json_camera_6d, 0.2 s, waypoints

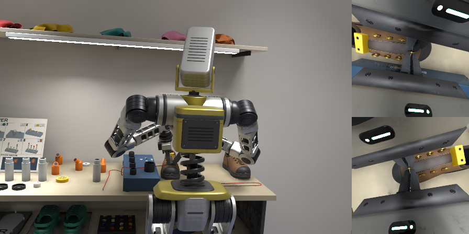R -7 241 1745, -56 80 24, -3 -30 95, 4. L -38 238 1743, 10 95 30, 3 30 -95, 4. Base. Camera 554, 6 -99 -13
{"right": {"position": [-0.007, 0.241, 1.745], "rotation": [-0.829, -0.526, -0.190, -0.027, -0.302, 0.953], "gripper": 0.004}, "left": {"position": [-0.038, 0.238, 1.743], "rotation": [0.994, -0.108, -0.004, 0.029, 0.302, -0.953], "gripper": 0.004}, "base": [0.000, 0.000, 0.000]}

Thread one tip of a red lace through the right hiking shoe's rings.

{"right": {"position": [-0.007, 0.242, 1.745], "rotation": [-0.832, -0.520, -0.193, -0.036, -0.297, 0.954], "gripper": 0.000}, "left": {"position": [-0.038, 0.238, 1.743], "rotation": [0.994, -0.108, -0.004, 0.029, 0.302, -0.953], "gripper": 0.014}, "base": [0.000, 0.000, 0.000]}
